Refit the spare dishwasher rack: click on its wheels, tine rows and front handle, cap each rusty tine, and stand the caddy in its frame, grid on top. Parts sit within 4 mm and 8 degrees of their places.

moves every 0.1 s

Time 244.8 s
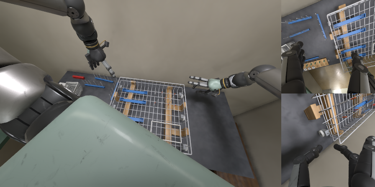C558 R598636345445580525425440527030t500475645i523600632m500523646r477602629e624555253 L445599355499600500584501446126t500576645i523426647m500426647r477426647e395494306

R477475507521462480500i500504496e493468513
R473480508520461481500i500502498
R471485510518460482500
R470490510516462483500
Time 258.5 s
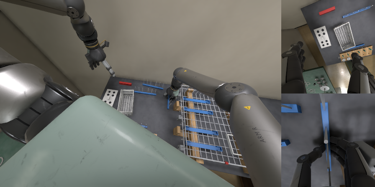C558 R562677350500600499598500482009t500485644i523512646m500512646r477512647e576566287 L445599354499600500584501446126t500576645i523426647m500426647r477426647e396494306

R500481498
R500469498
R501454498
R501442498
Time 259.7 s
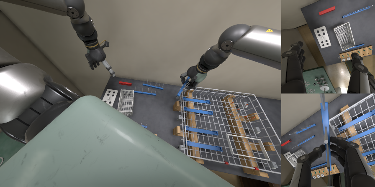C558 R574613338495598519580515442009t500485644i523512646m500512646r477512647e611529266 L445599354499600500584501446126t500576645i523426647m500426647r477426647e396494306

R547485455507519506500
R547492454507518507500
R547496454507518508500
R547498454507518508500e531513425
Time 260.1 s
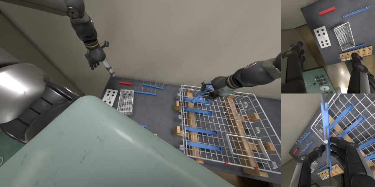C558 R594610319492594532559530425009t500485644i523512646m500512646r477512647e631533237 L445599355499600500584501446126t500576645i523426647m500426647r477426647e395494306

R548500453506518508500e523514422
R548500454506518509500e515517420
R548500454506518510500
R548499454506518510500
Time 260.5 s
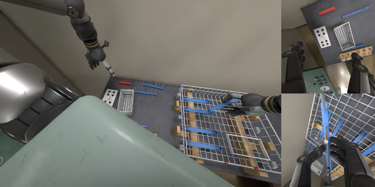C558 R614610300490590543531544416009t500485644i523512646m500512646r477512647e638540201 L445599355499600500584501446126t500576645i523426647m500426647r477426647e395494306

R548499454506517510500
R548500454506517511500
R547500454506516512500
R547500454506516512500
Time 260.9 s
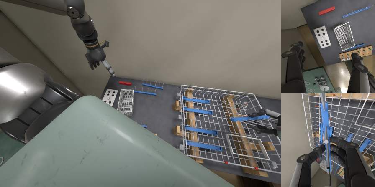C558 R635610281487583555501555417009t500485644i523512646m500512646r477512647e631547171 L445599355499600500584501446126t500576645i523426647m500426647r477426647e396494307

R544500458506515511500
R539500462505513511500
R529500471503510508500t500511496i500493497m500494498
R519499481502506505500
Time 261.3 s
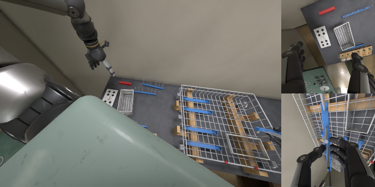C558 R650610267486577562478559422009t500485644i523512646m500512646r477512647e623550157 L445599355499600500584501446126t500576645i523426647m500426647r477426647e396494307

R509499491501503503500
R502499497
hold
hold
hold
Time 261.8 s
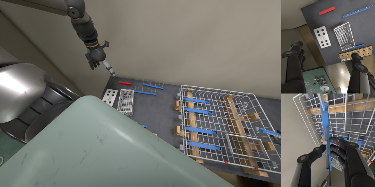C558 R652610265485576563476559423009t500485644i523512646m500512646r477512647e623550156 L445599355499600500584501446126t500576645i523426647m500426647r477426647e396494307

hold
R498499500
R498499501
R498499501
hold
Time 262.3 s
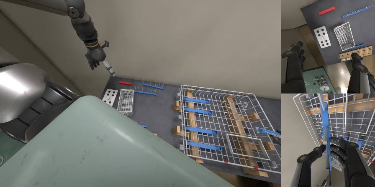C558 R651610265485576563476559423009t500485644i523512646m500512646r477512647e623550156 L445599355499600500584501446126t500576645i523426647m500426647r477426647e396494307

hold
hold
B498499500
B490494500
B479488500
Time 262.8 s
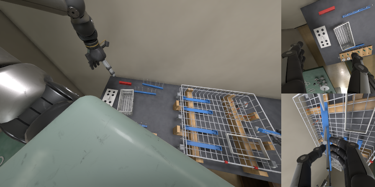C558 R651611265485577563476559423009t500485644i523512646m500512646r477512647e623550154 L445599355499600500584501446126t500576645i523426647m500426647r477426647e396494305

R499498495501500500500 B469482500
B460477499
B453472499
B448469499
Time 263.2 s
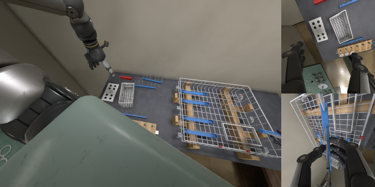C558 R651610265485576563476559423009t500485644i523512646m500512646r477512647e622550154 L444599354499600500584501446126t500576645i523426647m500426647r477426647e395494305

B446468499
B445468499
B448469499
B452472499
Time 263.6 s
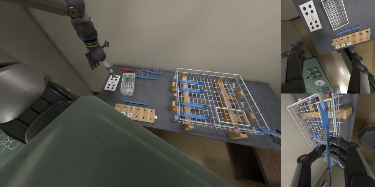C558 R651610266485576563476559423009t500485644i523512646m500512646r477512647e623550156 L445599355499600500584501446126t500576645i523426647m500426647r477426647e396494307

B458475499
B465480499
B474485500
B485491500
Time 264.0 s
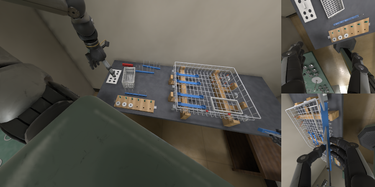C558 R651611266485576564476560423009t500485644i523512646m500512646r477512647e623550158 L445598356499600501584501446126t500576645i523426647m500426647r477426647e396494309

hold
hold
hold
hold
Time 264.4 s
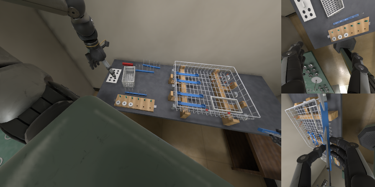C558 R651610266485576563476559423009t500485644i523512646m500512646r477512647e623550155 L445599355499600500584501446126t500576645i523426647m500426647r477426647e396494307

hold
hold
hold
hold
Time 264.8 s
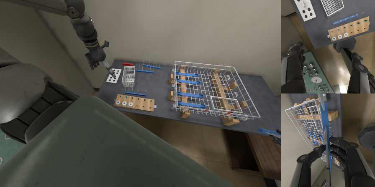C558 R651610266485576563476560423009t500485644i523512646m500512646r477512647e623550156 L445598355499600501584501446126t500576645i523426647m500426647r477426647e396494307

hold
hold
Li500499500r500499500
Li500494497r500494497
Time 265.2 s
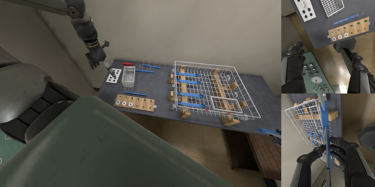C558 R651611266485576563476559423009t500485644i523512646m500512646r477512647e623550155 L445599355499600500584501446126t500576645i523426646m500426647r477426646e396494307

Li500484492r500484492
Li500480489r500480489
hold
Li500487491r500487491
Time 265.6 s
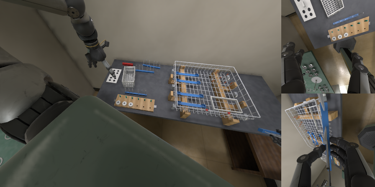C558 R651610266485576563476559423009t500485644i523512646m500512646r477512647e623550156 L445599355499600500584501446126t500576645i523408637m500426647r477408637e396494307

Li500490492r500490492
hold
hold
L500512499501486496500t500497500m500503500
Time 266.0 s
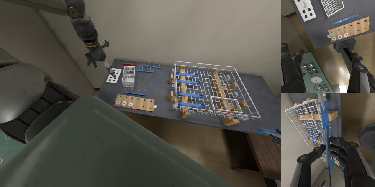C558 R651610266485576563476559423009t500485644i523512646m500512646r477512647e623550156 L445599355499600500584501446126t500576645i523398630m500426647r477398630e396494307

L501526501502472492500t500494500m500506500
L502534503501464489500t500491500m500509500
L502537504500460487500t500490500m500510500
L503539500498458485500t500490500m500511500
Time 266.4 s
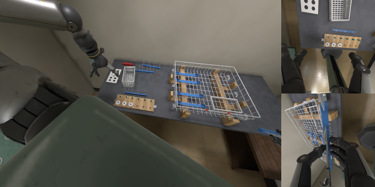C558 R651610266485576563476559423009t500485644i523512646m500512646r477512647e623550156 L446613356513599505599487494115t500567645i523398629m500435647r477398629e386508308

L504539495496459485500t500491500m500511500
L504538490494459485500m500511500
L504537488493460484500t500494500m500511500
L504537486491460483500t500494500m500511500
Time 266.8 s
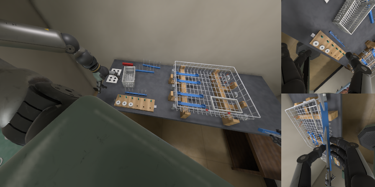C558 R651610266485576563476559423009t500485644i523512646m500512646r477512647e623550156 L449630353532594511578468554093t500559646i523398629m500448647r477398629e379518305

L503537484488460483500t500493499m500511500
L503535482486462482500t500492499m500512500
L503534480485463481500t500492499m500512500
L503534478483464481500t500491500m500505500
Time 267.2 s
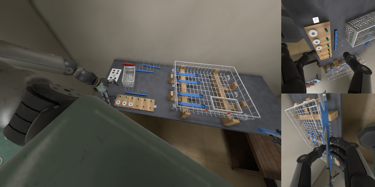C558 R651610266485576563476559423009t500485644i523512646m500512646r477512647e623550156 L451646346548586517524469592072t500551645i523398629m500461647r477398629e377525306

L503535479482465480500t500491500m500505500
L503535484482468480500t500491500m500503500
L502534488482472482500t500491500
L502527492488483489500t500491500
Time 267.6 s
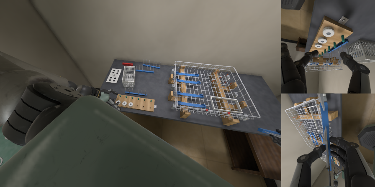C558 R651610266485576563476559423009t500485644i523512646m500512646r477512647e623550156 L453661339562575522471496596059t500542645i523398629m500466647r477398629e376538311

L501518496t500489499i500502501m500518496r500502501
L500509499t500499500i500499500m500501500r500499500
L500502499t500499500
Rr500493497 Lt500499500m500493501
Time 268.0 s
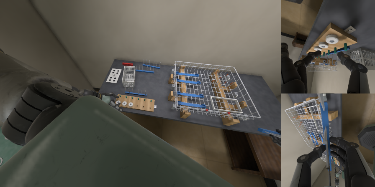C558 R651610266485576563476559423009t500485644i523512646m500512646r477512647e623550156 L453666338564574522466500594047t500536645i523398630m500471646r477398630e377543313

Lt500499500m500496500
Lm500498500
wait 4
L499499499
hold
L499499499
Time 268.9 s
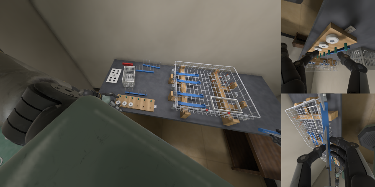C558 R651610266485576563476559423009t500485645i523512646m500512646r477512647e623550156 L453666338563574522466500594050t500535645i523398629m500467647r477398629e377543313

hold
hold
L496511500500499501500t500498500m500502500
L493522501500499502500m500503500
L494523501t500494499i500502502m500509498r500502502
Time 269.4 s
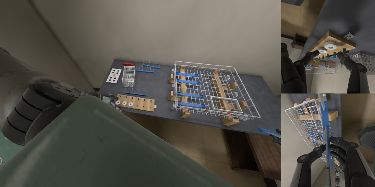C558 R651610266485576563476559423009t500485645i523512646m500512646r477512647e623550156 L451672338562575523466500594048t500534645i523398629m500469647r477398629e378547315

L496518500t500498500i500499500m500502500r500499500
L498509500t500495500m500504500
Lt500496500m500503501
Lt500496500
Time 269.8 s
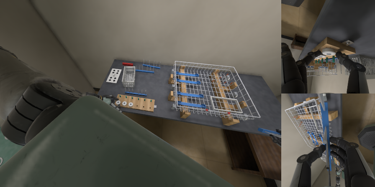C558 R651610266485576563476559423009t500485645i523512646m500512646r477512647e623550156 L451675339562575523466499594039t500530645i523398630m500474646r477398630e378551316

Lt500496500m500504500
Lt500496500i500499499m500504500r500499499
L500501498t500496500
Lt500499500m500501500
Lt500494499i500500499m500508498r500500499
Lt500489497i500503502m500515495r500503502
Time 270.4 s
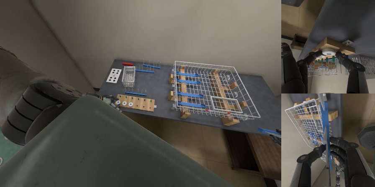C558 R651610266485576563476559423009t500485645i523512646m500512646r477512647e623550156 L451675339562575524466499594035t500530645i523399631m500477647r477399631e378551316

Lt500486496i500506505m500519493r500506505
Li500506505m500517494r500506505
Lt500486496i500505503m500517494r500505503
Li500504503r500504503
hold
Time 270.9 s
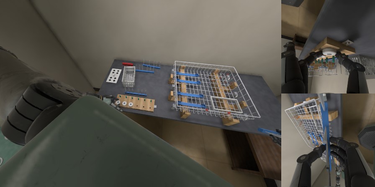C558 R651610266485576563476559423009t500485645i523512646m500512646r477512647e623550156 L451675339562575524466499594032t500529644i523409639m500479646r477409639e378551316

Lt500487497i500505503m500515495r500505503
Lt500489498i500502501m500513496r500502501
L499499498t500490498m500512497
L499495498t500491498i500502501m500510497r500502501
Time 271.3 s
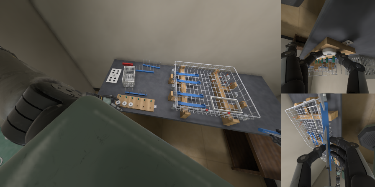C558 R651610266485576563476559423009t500485645i523512646m500512646r477512647e623550156 L451675339562575523466499594032t500529645i523412641m500479646r477412641e378550316

L500491499i500504502r500504502
L500487499t500494499m500506498
L502485499499499500500t500497499i500501501m500503499r500501501
L510484498497496499500t500496499i500499499r500499499
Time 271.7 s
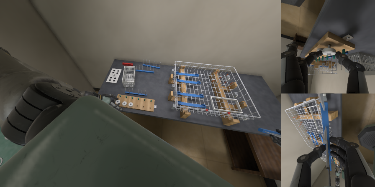C558 R651610266485576563476559423009t500485645i523512646m500512646r477512647e623550156 L451670338562575523465500594033t500528645i523415642m500478646r477415642e378546314

L522485496493492496500i500497498r500497498
L538488495484483491500i500496497r500496497
L550492494476474488500
L555494493471470487500
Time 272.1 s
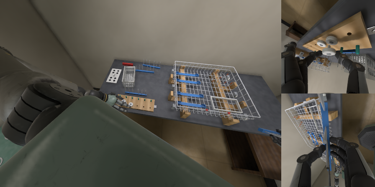C558 R651610266485576563476559423009t500485645i523512646m500512646r477512647e623550156 L467665337564573522444525579034t500528645i523412640m500477646r477412640e379549316

L557494493470469486500m500506499
L556495493470469486500t500495499i500501500m500507498r500501500
L556496492469470486500i500503502m500508498r500503502
L555496492469471486500t500494499i500505503m500509498r500505503
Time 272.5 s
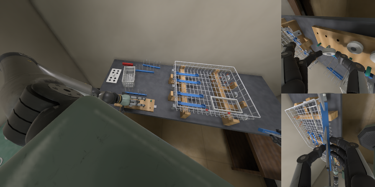C558 R651610266485576563476559423009t500485645i523512646m500512646r477512647e623550156 L492664334569569522428564527033t500528645i523412640m500477646r477412640e384564322

L555497492468472486500t500493499i500506503m500510498r500506503
L556498493467472486500i500506503r500506503e529538516
L556498493467472486500i500506503m500509497r500506503e533538515
L556498493466473487500
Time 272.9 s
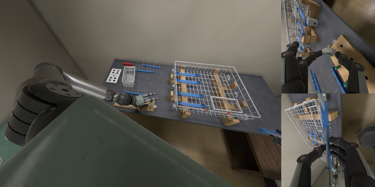C558 R651610266485576563476559423009t500485645i523512646m500512646r477512647e623550156 L518663331574564521446575463033t500528645i523418643m500478647r477418643e397581328

L554499493467474487500
L549500494470477488500
L541502494474481490500
L529503495483488494500
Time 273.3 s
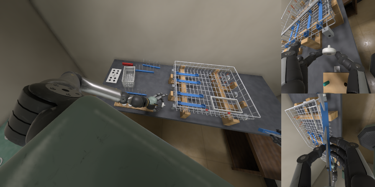C558 R651610265485576563476559423009t500485645i523512646m500512646r477512647e622550156 L540663328578559520479554418033t500528645i523421644m500478646r477421644e411596330

L516504496493495498500i500502501r500502501
L507502498t500494498i500501500m500507498r500501500
Lt500496499i500497499m500504499r500497499
Lt500497499i500493496r500493496
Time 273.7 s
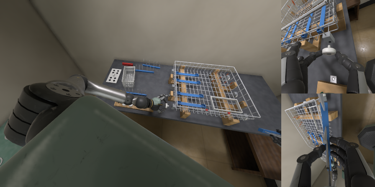C558 R651610265485576563476559423009t500485645i523512646m500512646r477512647e622550156 L545664327578559519484549414033t500528645i523422645m500477646r477422645e415600330

Li500491495r500491495
L499500500i500492496r500492496
hold
Li500496498r500496498
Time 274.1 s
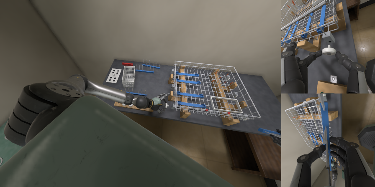C558 R651610265485576563476559423009t500485645i523512646m500512646r477512647e622550156 L545665327578559519484549414034t500528645i523411640m500477646r477411640e415600330

L501501500
L503504501
L504505501
L505505501500501499500
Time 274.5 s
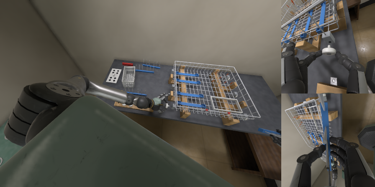C558 R651610265485576563476559423009t500485645i523512646m500512646r477512647e622550156 L546666328578559519484549415034t500528645i523410639m500477646r477410639e417601330

L505506501
L504506501
L504505501e508502503
L505504500e508501503
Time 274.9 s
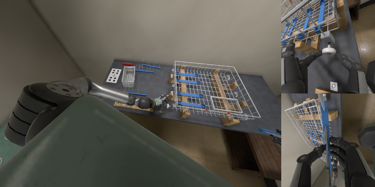C558 R651610265485576563476559423009t500485645i523512646m500512646r477512647e622550156 L549669328579559519483549415034t500528645i523410639m500477646r477410639e420603330

L505505501500501500500
L504506501
hold
hold
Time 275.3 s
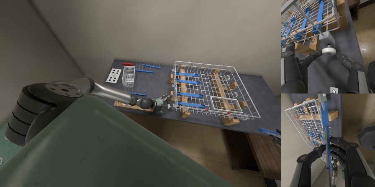C558 R651611265485576563476559423009t500485645i523512646m500512646r477512647e622550156 L551671329579559518483549415034t500528645i523410639m500477646r477410639e422604330

hold
hold
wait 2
L500499499500499500500
hold
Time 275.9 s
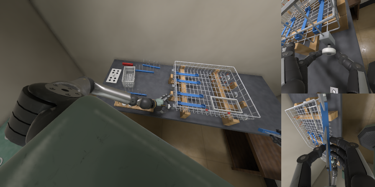C558 R651611265485576563476559423009t500485645i523512646m500512646r477512647e622550156 L551671328579559519483549415034t500528645i523410639m500477646r477410639e422604330

L501499498
L503499499
L503499499
L503499499
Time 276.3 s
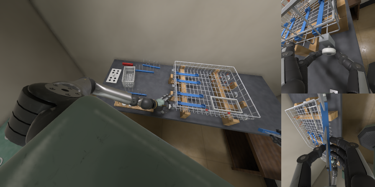C558 R651611265485576563476559423009t500485645i523512646m500512646r477512647e622550156 L553671328578559519483549415034t500528645i523410639m500477646r477410639e423605330

L503499499
L503499499
L503499499
L502499499
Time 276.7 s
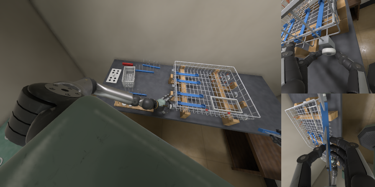C558 R651611265485576563476559423009t500485645i523512646m500512646r477512647e622550156 L555671328579559519483549415034t500528645i523410639m500477646r477410639e425605330

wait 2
L499499500
hold
Lt500497499m500503499
Lt500499500m500501500
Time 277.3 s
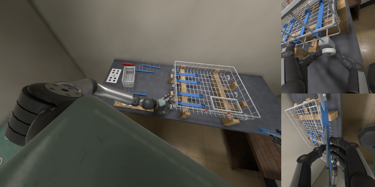C558 R651611265485576563476559423009t500485645i523512646m500512646r477512647e622550156 L555671328578559519483549415034t500528645i523410639m500477646r477410639e425606330

Lt500501500m500499500
hold
Lt500501500m500499500
Lt500502500m500499500
Lt500504500m500497500
